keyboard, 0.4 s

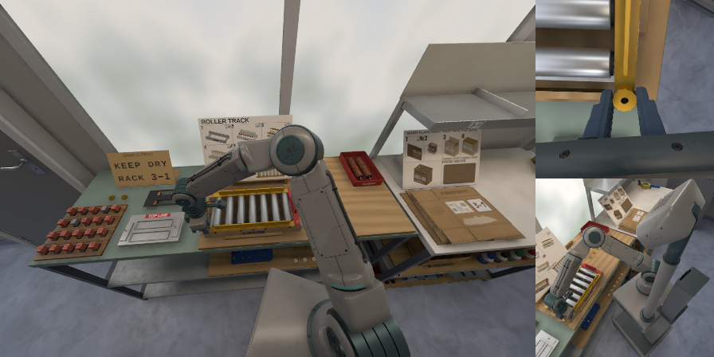R -239 644 323, 0 100 -1, 20 -1 -98, 23. Base. Head 18 48. Camera 734, 0 74 67, 100 0 0

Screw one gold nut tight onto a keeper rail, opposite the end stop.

> a1 e48 x5
